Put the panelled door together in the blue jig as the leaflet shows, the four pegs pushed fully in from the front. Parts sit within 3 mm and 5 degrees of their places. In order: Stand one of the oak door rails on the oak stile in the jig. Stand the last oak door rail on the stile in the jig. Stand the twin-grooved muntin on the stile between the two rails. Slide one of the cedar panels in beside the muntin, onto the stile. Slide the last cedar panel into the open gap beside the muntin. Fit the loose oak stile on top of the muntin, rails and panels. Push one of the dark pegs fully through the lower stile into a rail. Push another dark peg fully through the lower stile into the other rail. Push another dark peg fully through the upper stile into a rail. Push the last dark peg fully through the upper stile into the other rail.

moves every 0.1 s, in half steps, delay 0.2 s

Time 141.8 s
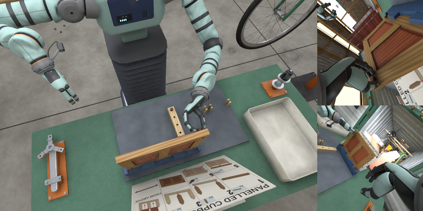C563 R424637329512598484559480422025t512521604i520559606m505558605e343609393 L533645301530502404592526529022t513478604i520444605m506442605e566666416

R513504506501500502500m500499500 L500496504t500498500i500496500
R529514508 L498496508i500499500
R549524512501498502500e520526453 L498498515t500497500i500504501
R568534515504496502500 L496498524i500505501
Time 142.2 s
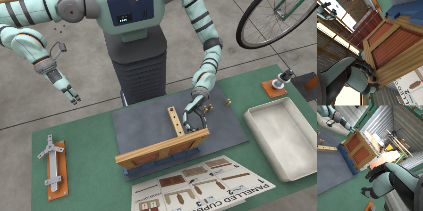C563 R426639329512598485559481422024t513521604i520557606m505558605e343608392 L533645301530502404592526529030t513482604i520436604m506441605e566666416

R580542517505494504500 L491498536501500502500
R589544519502494503500 L490496546i500503500
R589544519502494503500 L496492554506498506500e488532533
R587544520504494502500 L504492556510494513500e480534536
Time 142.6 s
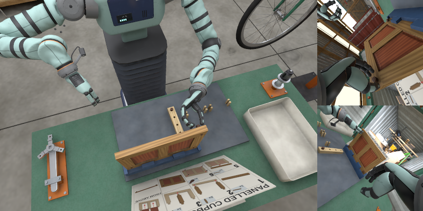C563 R441648332509599488562485423023t513522604i520557606m505557605e350618378 L531645307530503405592526529026t513480604i520440605m506441605e565669420

R587544520504496502500 L513490553513490518500e477530531
R586544518503496505500 L523486549518488522500e477526524
R584546519505494504500 L528488546520486525500e476522519
R584546519504494502500 L530488545521486527500e478518514
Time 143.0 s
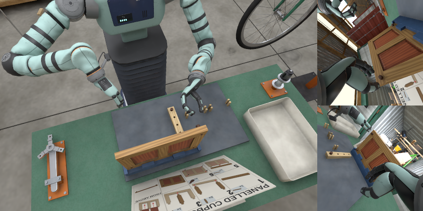C563 R461658336507599491565489425023t513522604i520557606m505557605e367632363 L533644319534514407587532536025t513480604i520442605m506441605e562676428

R585544516504496502500 L530488545521486527500e480512510
R583546517504496502500 L528488546521484527500
R583546517504494502500 L528486546523484526500
R583546517504496502500 L528486546523486526500
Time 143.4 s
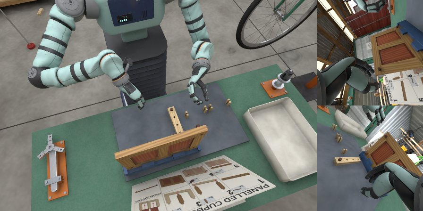C563 R480669339504600495568494427023t513522604i520557606m505557605e387642356 L540643329538536415575541551025t513480604i520442605m506441605e557680432

R583546517504496502500 L529488543521486527500
R583546517504494502500 L529488543521486527500
R579542515503496501500 L529486543523486526500
R571540513503496501500 L529486543523486526500
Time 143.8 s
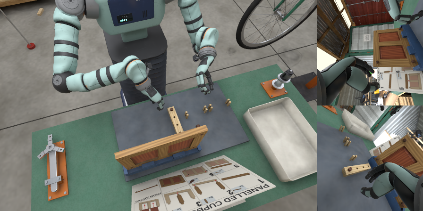C563 R499680343501600498571498430023t513522604i520557606m505557605e406650354 L546642339537557427560546566025t513480604i520442605m506441605e556681432

R553530510 L529488543523486526500
R533518508502498499500 L529488543523486526500
R514508503 L529486543523484526500
L529488543523484526500
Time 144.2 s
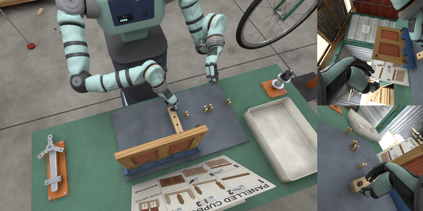C563 R513688345499600500573501432023t513522604i520557606m505557605e421653357 L553641349530575441544544578025t513480604i520442605m506441605e559679430

R497498499500500500500 L529488543521486527500
L529488543521486527500
L529488543523486526500
L532488544523486526500
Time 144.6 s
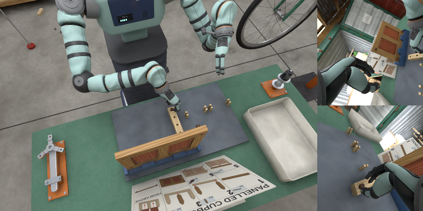C563 R514689346499600500573501432023t513522604i520557606m505557605e423654357 L559639359519589458526537589025t513480604i520442605m506441605e567673429

L529490541522488524500
R497496502 L526492538519488524500e548462536
L519492531513490518500e531472528
L510492520509494511500e521480520
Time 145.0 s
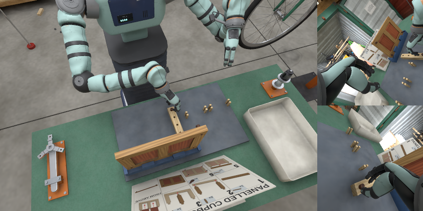C563 R514689346499600500573501432023t513522604i520557606m505557605e423654357 L565638368507596473513526596025t513480604i520442605m506441605e581664436

L502494511506498506500e512488509
hold
hold
hold
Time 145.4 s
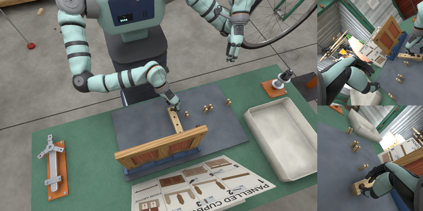C563 R514689346499600500573501432023t513522604i520557606m505557605e423654357 L568637373498598480505520598025t513480604i520442605m506441605e586659441

hold
hold
R496496500 L496498500
hold
L496496500
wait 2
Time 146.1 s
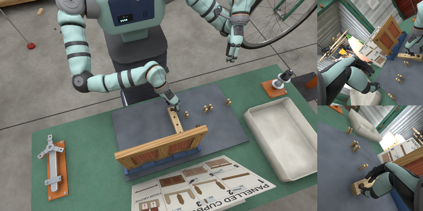C563 R514689345499600500573501432023t513522604i520557606m505557605e423654357 L568637373498598480506520598025t513480604i520442605m506441605e587659441

R497506499
R497516499499500498500
R497522499
R497522499
R498516501
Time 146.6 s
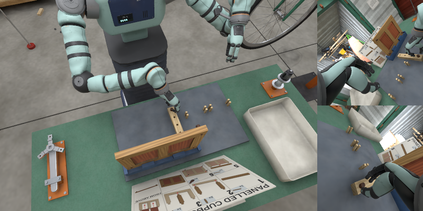C563 R514691345499600500573501432023t513522604i520557606m505557605e422655357 L568637373498598480506520598025t513480604i520442605m506441605e587659441

R498508501
R497502502
hold
hold
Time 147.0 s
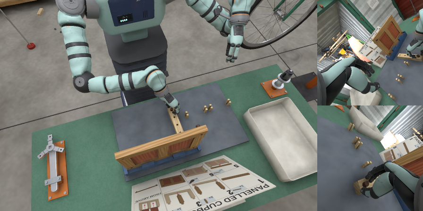C563 R514695345500600500573500432023t513522604i520557606m505557605e422657359 L568637372498598480506520598025t513480604i520442605m506441605e587659441

Rt500502500i500496499m500498500
Rt500504500i500494499m500496500
Rt500504500i500494500m500496500
Rt500504500m500496500
Rt499504500i500496500m500496500
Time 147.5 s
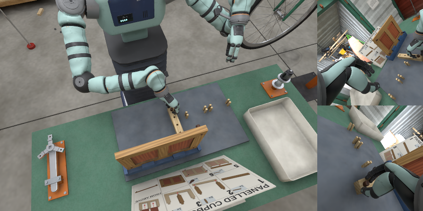C563 R514696345500600500573500432019t513523604i520554605m505556605e422657359 L568637372498598480506520598025t513480604i520442605m506441605e587659441

Rt499504500i500495500m500496500
Rt500504500i500495500m500496500
Rt500499500i499500500m500496500
R498498501m500496500
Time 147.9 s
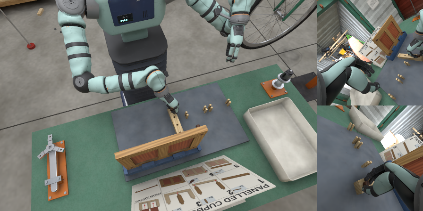C563 R514696345500600500573500432010t513527605i521549605m505551605e422657359 L568637372498598480506520598025t513480604i520442605m506441605e587659441

Rt500502499i499497499m500501500
Rt501507498i499495499m500500499
Rt501509498i499494499m500499499
R497496502t501508498
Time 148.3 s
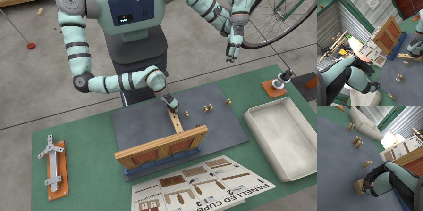C563 R514696345500600500573500432009t512527605i520549606m505548605e422657359 L568637372498598480506520598025t513480604i520442605m506441605e587659441

R498490501
R498480501t501506499m500498499
R497470502
R497466502
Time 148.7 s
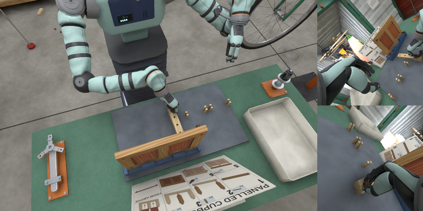C563 R514695345500600500573500432007t512529604i520548606m505549605e422656359 L568637373498598480506520598025t513480604i520442605m506441605e587659441

R498470501t501507498
R498476501
Rm500498499
hold
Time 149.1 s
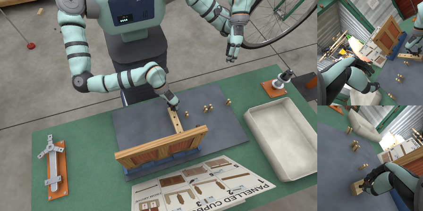C563 R514689345500600500573500432007t512528605i520548606m505548605e423654357 L568637373498598480506520598025t513480604i520442605m506441605e587659441

Rt501507498
Ri499494498
R496496500t501508498m500497499
R491490496496502498500
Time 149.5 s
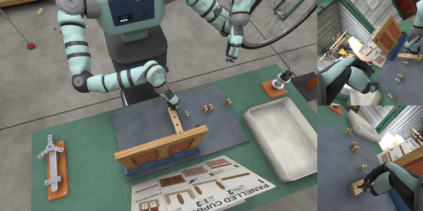C563 R514688345500600500573500432007t512529605i520548606m505548605e423654357 L568637372498598480506520598025t513480604i520442605m506441605e587659441

R485484491490502495500
R475478482482502490500
R467472473474504488500
R462468469471504487500
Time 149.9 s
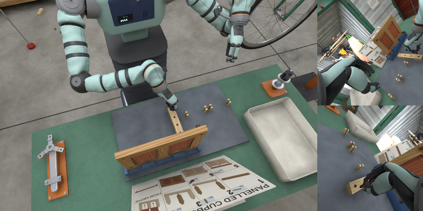C563 R512686343502600494573494432007t512529605i521547606m506548605e421654356 L568637372498598480506520598025t513480604i520442605m506441605e587659441

R460466466470504485500
R460464466467504485500
R460466466467504485500
R460466466467506485500e449496505
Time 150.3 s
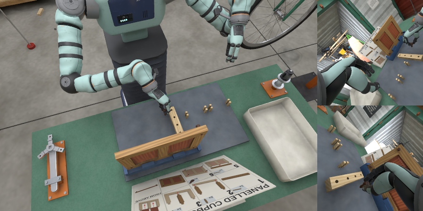C563 R504679335512595472569472433007t512529605i521547606m506548605e410654357 L568637372498598480506520598025t513480604i520442605m506441605e587659441

R460466466467506485500
R460468466467504485500 L497498502
R460468466467504485500
R460468466467506485500
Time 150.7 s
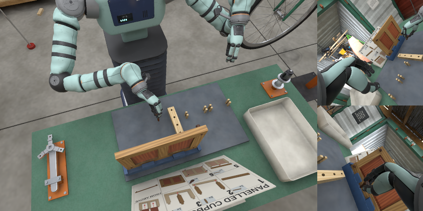C563 R497672327520585452563451439007t512529605i520547606m506548605e399654358 L568637372498598480506520598025t513480604i520442605m506441605e586659441

R460468466467506485500t502508498m499497499
R461468463467504485500e462496511
R461468463467504485500e466494509
R461468463467506485500
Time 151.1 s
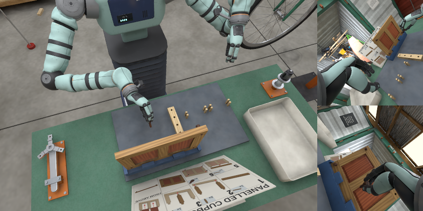C563 R488664318528566430553429454007t512529605i520547606m505548605e390655361 L568637373498598480506520598025t513480604i520442605m506441605e586659441

R461468463467506485500
R462468465467504485500
R461470463467504485500
R461470463467506485500e491502508
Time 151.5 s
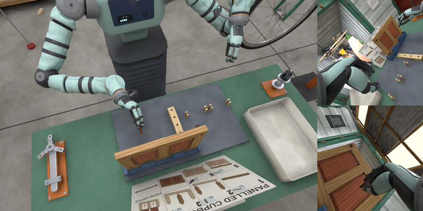C563 R480657309531544416543414471006t512529605i521547606m505548605e383654364 L568637372498598480506520598025t513480604i520442605m506441605e586659441

R463470462467506485500
R464468461467504485500
R468472463470504485500
R476478468478504490500
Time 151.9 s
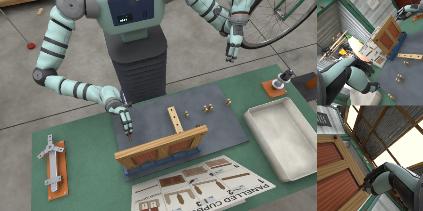C563 R472649300531518407532406492006t512529605i521547606m505548605e380655366 L567637372498598480506520598025t513480604i520442605m506441605e586659441

R485484472484504493500
R493488481492502495500
R498494489
hold
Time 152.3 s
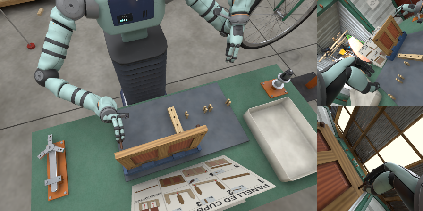C563 R467645293530502405526404506006t512529605i521547606m505548605e381656366 L567637372498598481506520598025t513480604i520442605m506441605e586659441

R500498500
hold
hold
R498498501489502497500
R498500501481504495500
